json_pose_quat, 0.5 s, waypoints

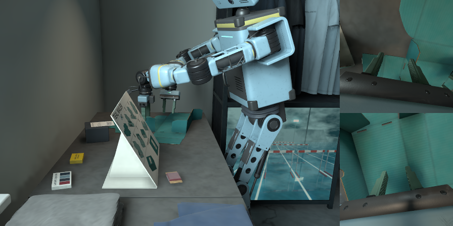R 404 -140 78, 14 33 -93, 93 -38 1, 44. L 551 30 102, -2 -7 -100, -39 -92 7, 60. Base. Camera 703 1601 540, -17 -95 -26, -99 17 1
{"right": {"position": [0.404, -0.140, 0.078], "rotation": [0.097, -0.816, -0.550, -0.152], "gripper": 0.044}, "left": {"position": [0.551, 0.030, 0.102], "rotation": [0.037, 0.980, -0.198, -0.002], "gripper": 0.060}, "base": [0.000, 0.000, 0.000]}

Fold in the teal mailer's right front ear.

{"right": {"position": [0.308, -0.164, 0.138], "rotation": [0.031, -0.824, -0.556, -0.108], "gripper": 0.080}, "left": {"position": [0.483, -0.009, 0.132], "rotation": [0.051, 0.871, -0.488, 0.036], "gripper": 0.076}}
